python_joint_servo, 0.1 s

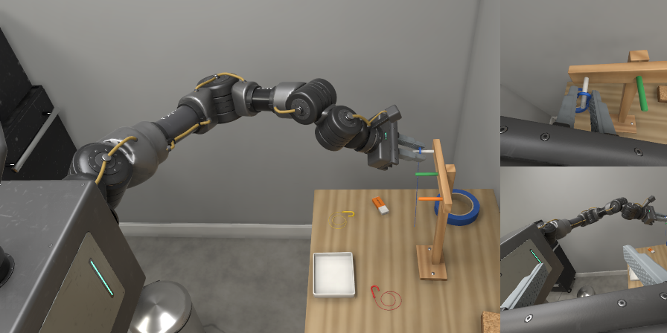R joints 70 38 -35 110 -56 45 -89, 429 -81 562, -35 93 -12, 93 33 -16, 110. L joints 55 68 -48 101 -45 -43 -101, 657 530 320, 82 22 -53, -1 -92 -39, 19. Torso joints 882. Camera 524 -303 1082, -21 71 -68, 98 14 -16
right.servo_j([1.230, 0.659, -0.604, 1.928, -0.974, 0.778, -1.547])
right.gripper.move(0.110)
left.servo_j([0.954, 1.179, -0.839, 1.759, -0.791, -0.755, -1.763])
left.gripper.move(0.019)
torso.move(0.882)

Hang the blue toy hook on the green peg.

right.servo_j([1.229, 0.659, -0.603, 1.930, -0.974, 0.777, -1.546])
left.servo_j([0.921, 1.241, -0.831, 1.859, -0.812, -0.767, -1.690])
left.gripper.move(0.000)
